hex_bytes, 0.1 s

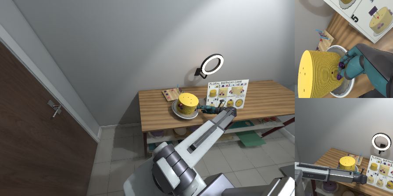R 476 712 582, -96 18 19, 26 67 69, 20, tips 15 30 122, 24 63 123, 6 65 123, -8 28 64, -17 31 56. Base. Camera 1655, 0 71 71, 100 0 0

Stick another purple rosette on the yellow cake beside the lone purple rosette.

7FF803816800800800F2B800800800800800800800800800800800800800800800800800800
